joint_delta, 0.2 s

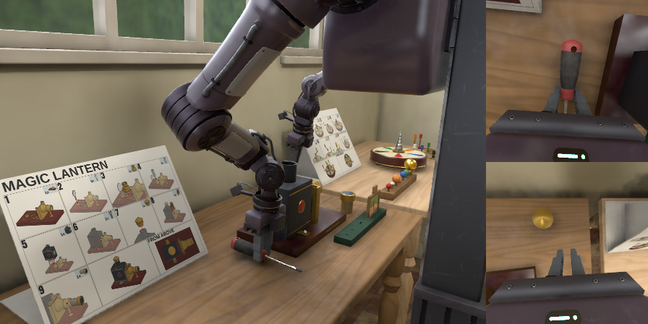R joints 59 69 -90 78 -44 -17 -87, 503 -504 936, 28 -17 -95, 1 -98 18, 14. L joints 41 11 -93 78 -60 -46 -35, 317 -22 824, 6 0 -100, -1 -100 0, 27. Torso joints 921. Base. Camera -179 750 1292, 57 -78 -25, -81 -59 2

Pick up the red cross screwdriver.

R518485512534416524504540 L517536506579481485510473 B500500500
